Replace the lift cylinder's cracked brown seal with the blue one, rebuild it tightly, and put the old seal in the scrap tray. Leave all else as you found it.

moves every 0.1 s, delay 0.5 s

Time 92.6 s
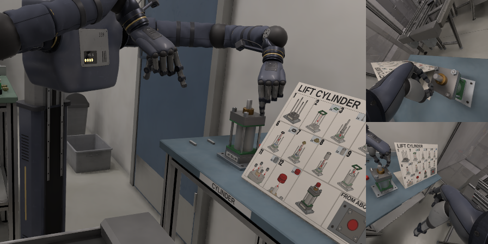C515 R493546507515597521581500441072t515488623i515606624m506544574r490540566l479539560e411524456 L565567541506600498532500595007t517468624i517438626m507455562r490458556l478458551e538524636

L499499500501511499500m500501506r500501504l501501506
L501499501501502499500m500499504r500500503
L501500502m500499504r500500502
Lm500500502r500500502
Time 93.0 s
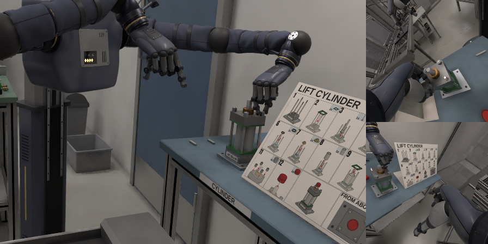C515 R493547507515597521581500441072t515488623i515606624m506544574r490540566l479539560e411525456 L565568541502600495586501552007t517468624i516437625m507455564r490458557l478459552e537526615

Lm499500502r500500502l500501501
Lt500497500i500503500m499501503r500500503l500501501
Lt500494500i500505500
Li500505500
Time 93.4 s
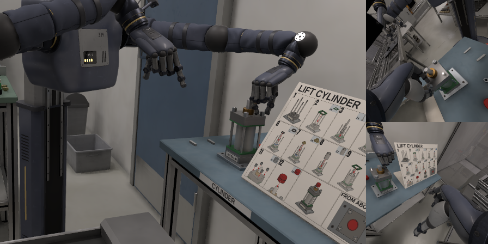C515 R493546507515597521581500441072t515488623i515606624m506544574r490540566l479539560e411524456 L565568541501600494593501536009t515470625i516436626m507456571r490460562l479460558e534525603

Lt500494500i500506500
Lt500497499i500504499
Lt501492497i502509497m500500498r500500498l501500499
Lt501486494i502514494m501500497r500500497l501500497
